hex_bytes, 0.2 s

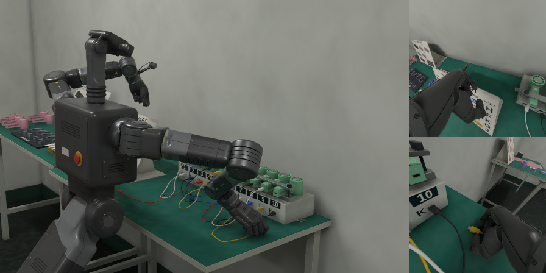R 192 779 1711, 26 91 32, 79 -1 -62, 11, tips 18 28 106, 18 65 108, 6 43 74, -10 40 66, -22 39 59. L -249 454 2319, 27 96 -11, -4 -10 -99, 13, tips 17 -27 107, 17 -67 108, 7 -43 74, -10 -40 66, -22 -40 59. Base. Camera 776, 0 25 97, 100 -1 0

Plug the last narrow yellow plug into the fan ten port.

800800800800800800F0D80783C7FB8137BD804800800800800800800800800800800800800800800800DC0800800800800800800800800800800800800800800800800800800
